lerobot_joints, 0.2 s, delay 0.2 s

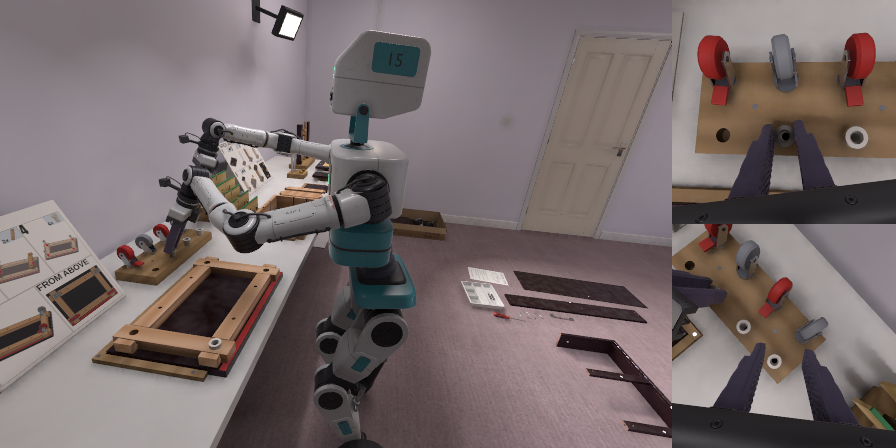R joints 93 30 -78 76 -96 83 15, 625 -137 170, 31 18 -93, 50 -86 0, 45. L joints 73 7 -65 68 -134 88 51, 642 34 64, 41 -1 -91, -2 -100 0, 24. Torso joints 347. Base. Camera 173 984 569, -5 -92 -39, -100 3 6
{"right_j1.pos": 93.3, "right_j2.pos": 29.9, "right_j3.pos": -78.3, "right_j4.pos": 75.5, "right_j5.pos": -96.1, "right_j6.pos": 83.4, "right_j7.pos": 15.3, "right_grip.pos": 36, "left_j1.pos": 72.6, "left_j2.pos": 7.4, "left_j3.pos": -64.6, "left_j4.pos": 68.2, "left_j5.pos": -134.2, "left_j6.pos": 88.4, "left_j7.pos": 50.6, "left_grip.pos": 19, "t1.pos": 346.8, "forward.pos": 0.0, "left.pos": 0.0, "turn_left.pos": 0.0}

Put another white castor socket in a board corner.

{"right_j1.pos": 93.4, "right_j2.pos": 29.8, "right_j3.pos": -78.4, "right_j4.pos": 75.5, "right_j5.pos": -96.1, "right_j6.pos": 83.4, "right_j7.pos": 15.3, "right_grip.pos": 36, "left_j1.pos": 74.9, "left_j2.pos": 10.5, "left_j3.pos": -62.8, "left_j4.pos": 72.0, "left_j5.pos": -131.7, "left_j6.pos": 92.1, "left_j7.pos": 49.9, "left_grip.pos": 0, "t1.pos": 346.8, "forward.pos": 0.0, "left.pos": 0.0, "turn_left.pos": 0.0}
